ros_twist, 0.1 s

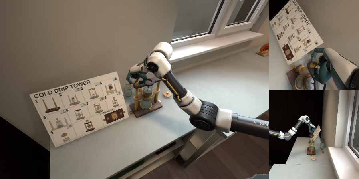R 648 -406 242, -2 -1 -100, 95 -31 -1, 5, tips 6 32 108, 29 59 108, 6 45 70, -10 42 62, -22 41 56. Base. Camera 535 63 662, 19 -70 -69, -96 -27 1

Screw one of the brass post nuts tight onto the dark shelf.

twist: {linear: {x: 0.000, y: 0.000, z: 0.000}, angular: {x: 0.00, y: 0.00, z: 0.00}}
gripper: {position: 0.000}
thumb: {thumb_x: 0.000, thumb_y: 0.000, thumb_z: 0.000}
index: {index_x: 0.000, index_y: 0.000, index_z: 0.000}
middle: {middle_x: 0.000, middle_y: 0.000, middle_z: 0.000}
ring: {ring_x: 0.000, ring_y: 0.000, ring_z: 0.000}
little: {little_x: 0.000, little_y: 0.000, little_z: 0.000}
cmd_vel: {linear: {x: 0.000, y: 0.000}, angular: {z: 0.00}}
